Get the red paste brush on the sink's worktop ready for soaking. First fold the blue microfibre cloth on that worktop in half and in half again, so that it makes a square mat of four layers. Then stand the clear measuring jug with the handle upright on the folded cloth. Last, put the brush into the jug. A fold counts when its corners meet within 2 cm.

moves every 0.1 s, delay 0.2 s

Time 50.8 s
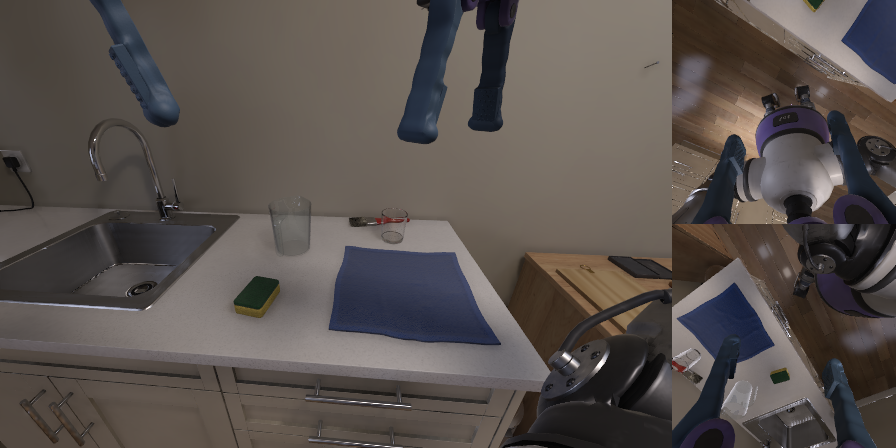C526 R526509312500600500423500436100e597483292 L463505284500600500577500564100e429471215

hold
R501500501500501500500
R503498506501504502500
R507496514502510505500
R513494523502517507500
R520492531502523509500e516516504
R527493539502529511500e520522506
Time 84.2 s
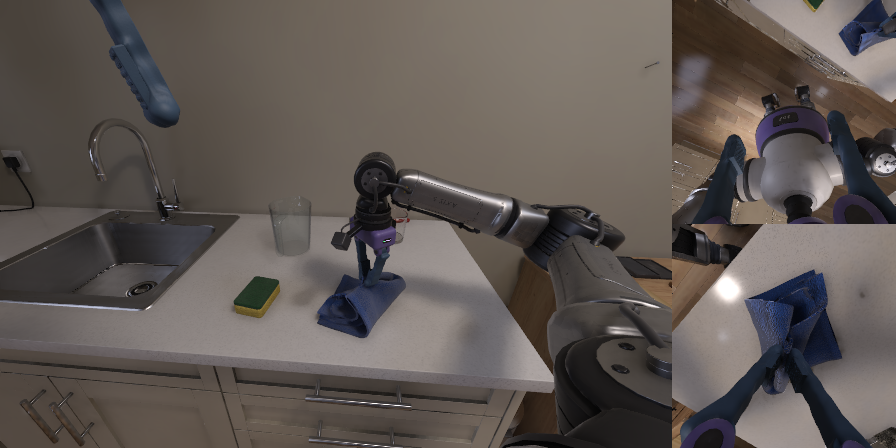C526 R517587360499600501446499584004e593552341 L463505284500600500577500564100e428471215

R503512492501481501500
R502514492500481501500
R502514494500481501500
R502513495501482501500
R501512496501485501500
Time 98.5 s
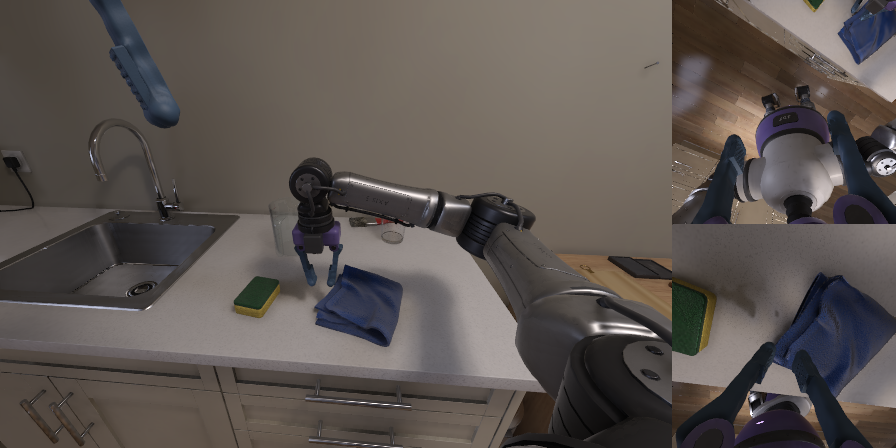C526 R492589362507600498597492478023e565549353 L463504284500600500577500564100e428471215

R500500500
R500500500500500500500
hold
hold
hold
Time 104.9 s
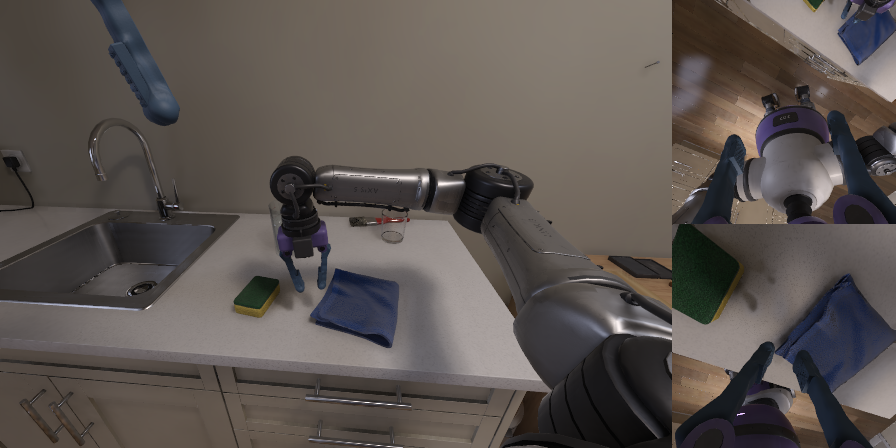C526 R489587357509600502597491521025e564539352 L463504284500600500577500564100e429471215

R508503494500486499497
R504501496500493499500
hold
R500500500
hold
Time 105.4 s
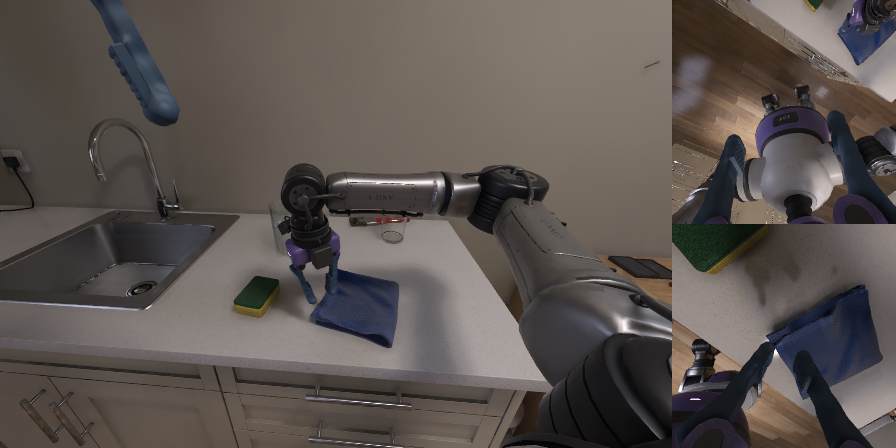C526 R493589353509599505588489547022e567539352 L463504284500600500577500564100e429471215

hold
hold
R500512498
R500524496
R500526497
R500521499
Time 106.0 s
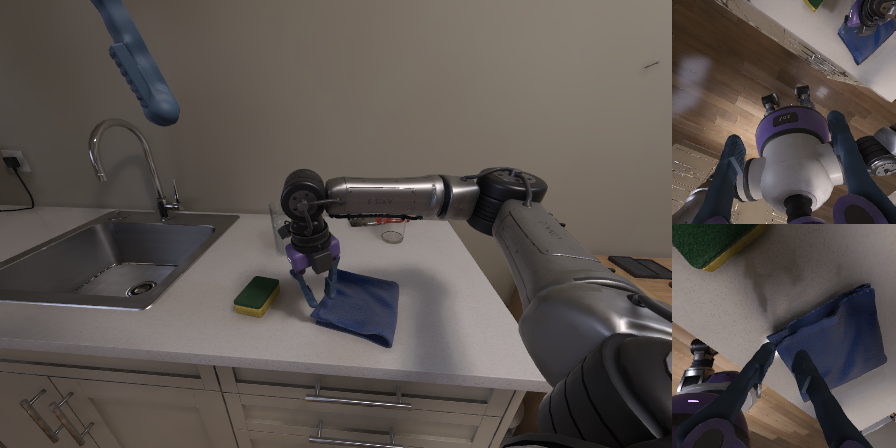C526 R493594352510599505588489546022e567541352 L463504284500600500577500564100e429471215

R500512500
hold
R500500500
R500500500500500501490
hold
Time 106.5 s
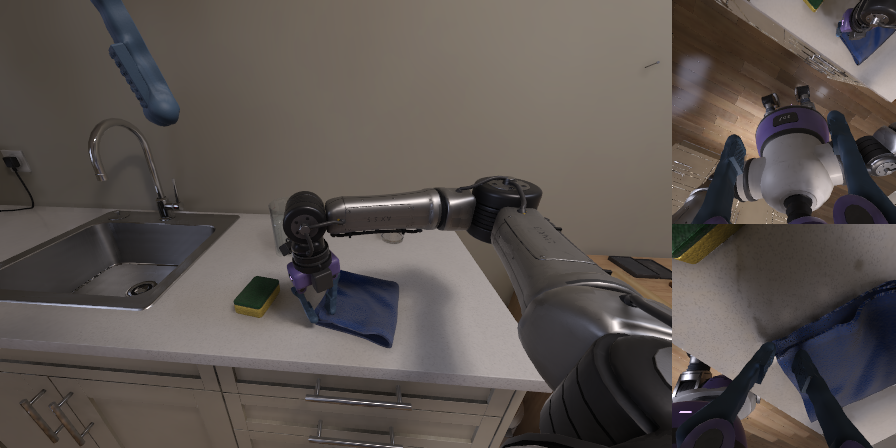C526 R493600352510599505588489546022e568543352 L463504284500600500577500564100e429471215

R500500500500500500500
hold
hold
hold
hold
hold
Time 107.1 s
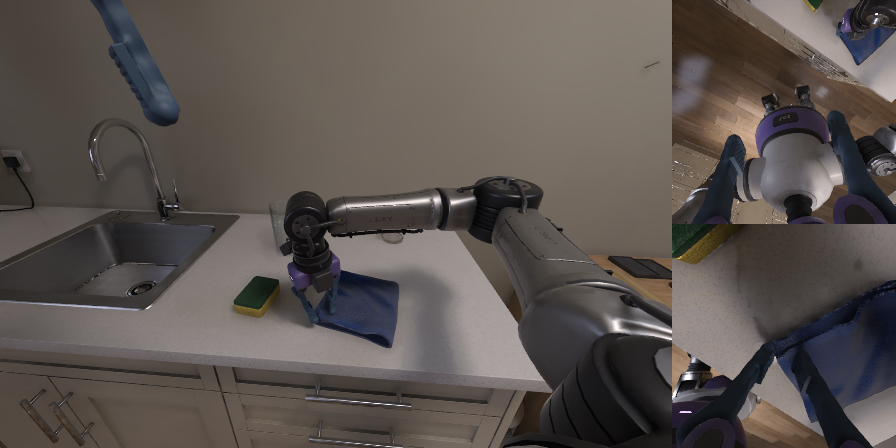C526 R493600352509599505588490546012e568543352 L463504284500600500577500564100e429471215

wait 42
R500500500500500500494
R500499500
hold
hold
R500500500500500500495
hold
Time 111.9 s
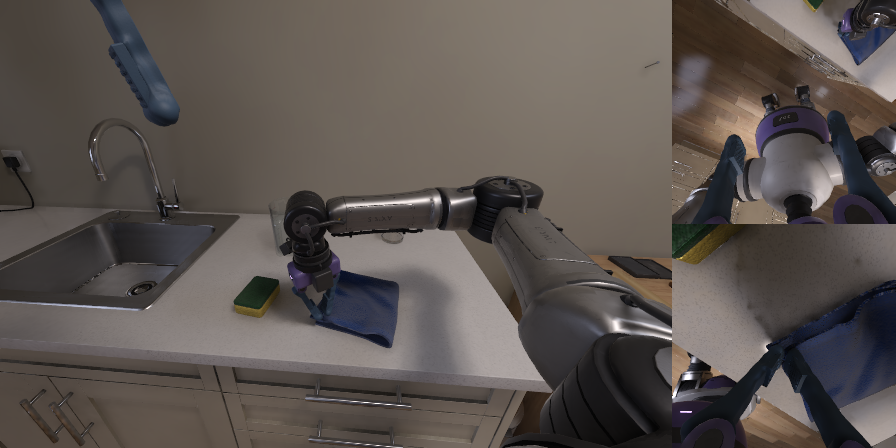C526 R493600352509599505588490546003e568543352 L463504284500600500577500564100e429471215

hold
hold
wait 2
R496495500
R493492499
R492497499
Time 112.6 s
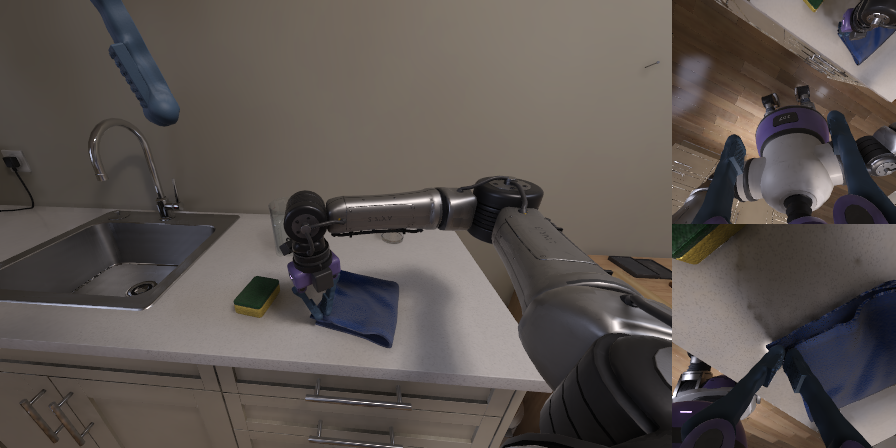C526 R492599352509599505588490546001e567543352 L463504284500600500577500564100e429471215

R493505499
R496506500
hold
hold
hold
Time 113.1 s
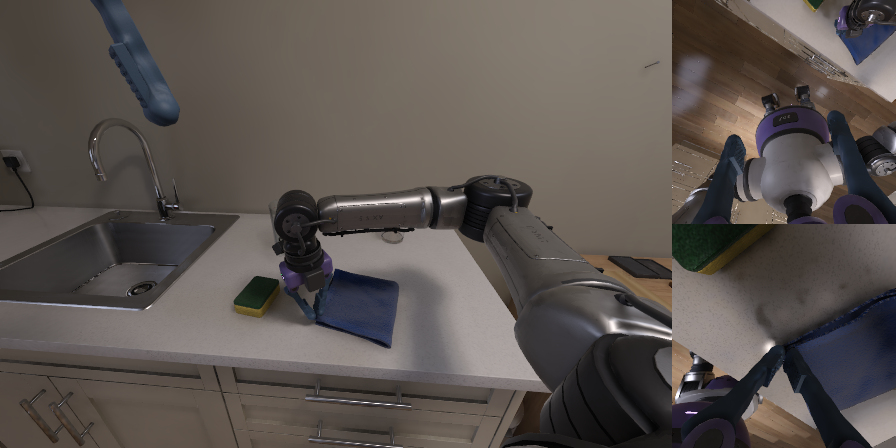C526 R489599352509599505588490546001e564543353 L463504284500600500577500564100e429471215

R498500499500500500523
R497499498
R495499497
R493498496
R492496496
R493493498
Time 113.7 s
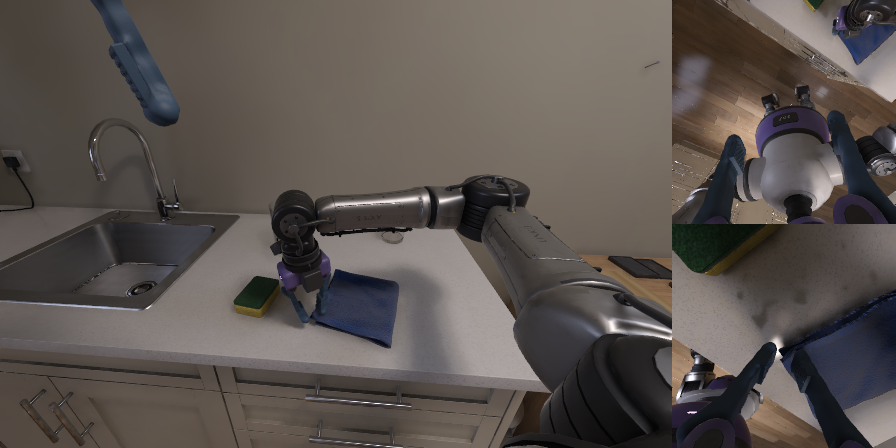C526 R488599351509599505588490546024e562543353 L463504284500600500577500564100e429471215

R496485504
R498477512
R499471521500502501500
R499467529501506502504e501485498
R498467538502511503500
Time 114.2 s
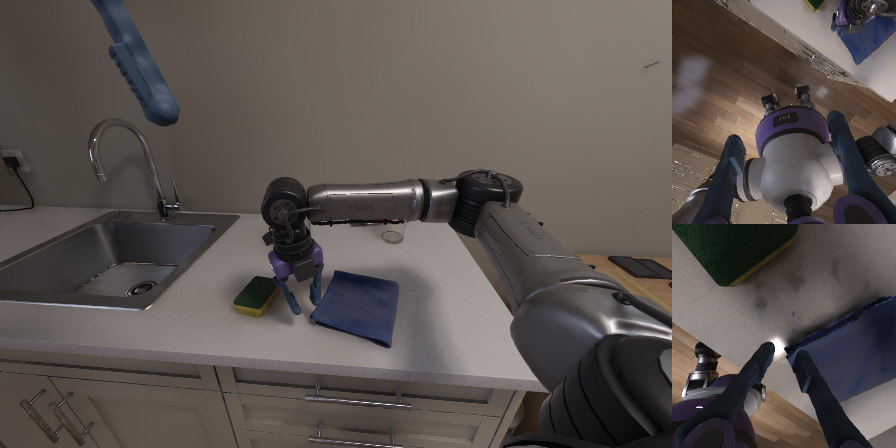C526 R485591354509599505588490546024e560539353 L463504284500600500577500564100e429471215

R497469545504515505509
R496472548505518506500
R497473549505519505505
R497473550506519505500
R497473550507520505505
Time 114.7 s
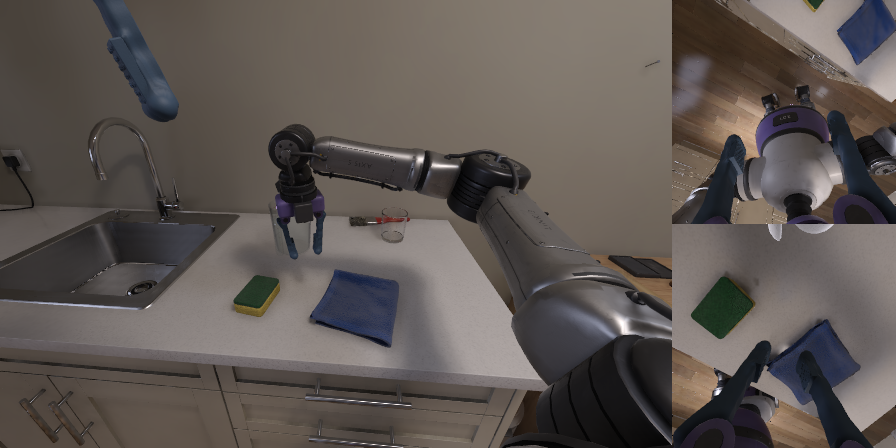C526 R484573377502600509598496521037e558532353 L463504284500600500577500564100e429471215

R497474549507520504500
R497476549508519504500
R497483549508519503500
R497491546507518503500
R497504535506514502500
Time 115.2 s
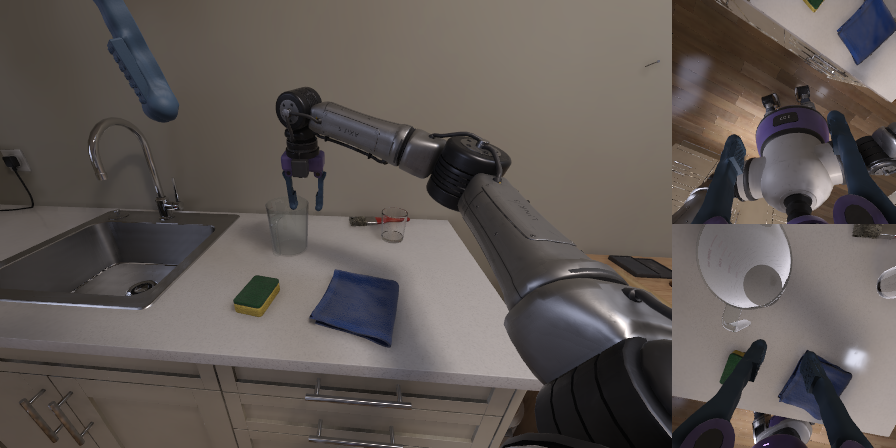C526 R482558404499598520599504484043e545527352 L463504284500600500577500564100e429471215

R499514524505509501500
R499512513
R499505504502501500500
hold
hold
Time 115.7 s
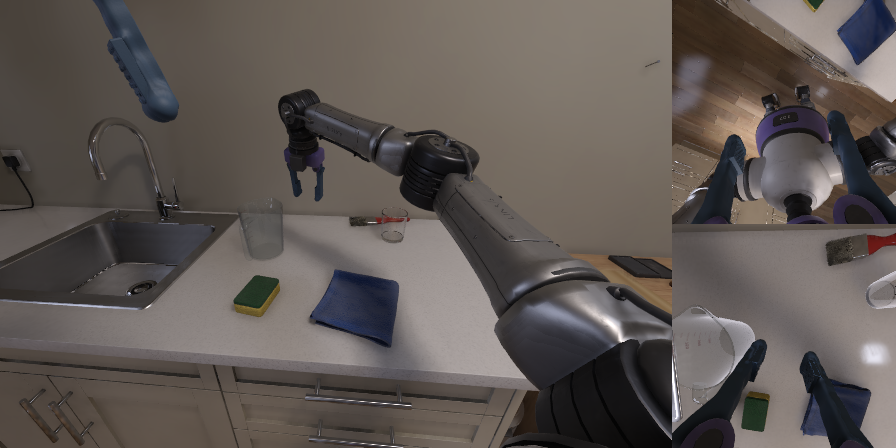C526 R481561418501596526594508466043e538528352 L463504284500600500577500564100e429471215

R489500500504496499500
R478501500508492497500
R467501500511489497500
R463502501513488497500
R471509501512489498500
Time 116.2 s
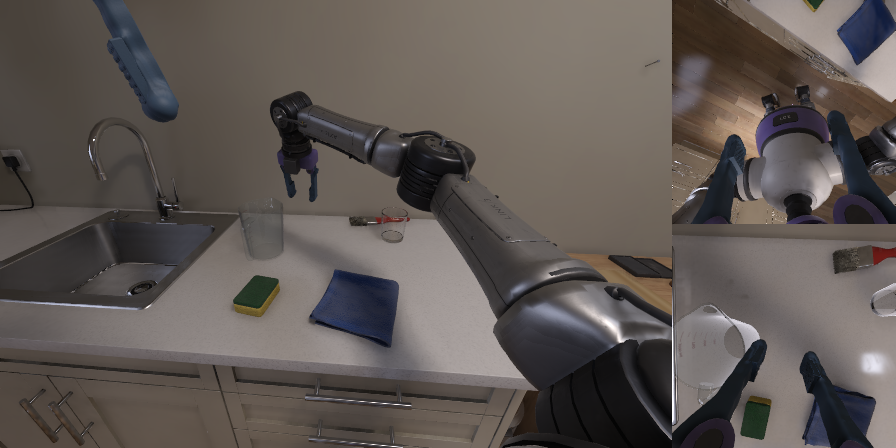C526 R475561418501594535596508474043e535528351 L463504284500600500577500564100e429471215

R481517502510491499500
R492522503506495499500
R498522501e505506502
R500521501
R500519501
